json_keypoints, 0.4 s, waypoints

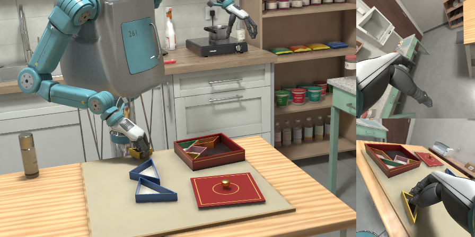R 259 -251 35, 12 32 -94, 94 -33 0, 0, tips 15 39 124, 25 51 126, 6 51 126. L 335 447 323, 0 0 -100, -100 0 0, 96, tips 15 12 123, 21 -106 124, 4 -106 125. Base. Camera 1122 -1495 641, -48 82 -31, 87 48 -6
{"right": {"points": [244.7, -289.6, 147.6, 249.2, -247.5, 34.8, 268.1, -254.2, 34.9], "thumb": [15.0, 38.5, 124.3], "index": [24.5, 50.8, 125.7], "middle": [6.4, 51.3, 125.8]}, "left": {"points": [335.3, 446.8, 443.3, 277.2, 446.8, 323.3, 393.2, 446.8, 323.2], "thumb": [15.1, 12.0, 123.1], "index": [21.2, -105.6, 124.2], "middle": [4.1, -106.2, 125.3]}, "base": [0.0, 0.0, 0.000]}

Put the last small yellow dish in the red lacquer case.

{"right": {"points": [287.4, -266.9, 187.2, 288.4, -224.6, 74.5, 307.8, -229.7, 74.6], "thumb": [17.0, 56.0, 117.7], "index": [21.9, 42.6, 122.5], "middle": [5.5, 42.7, 121.5]}, "left": {"points": [335.6, 446.9, 443.5, 277.5, 446.9, 323.6, 393.5, 446.8, 323.4]}, "base": [-0.1, -0.1, 0.000]}
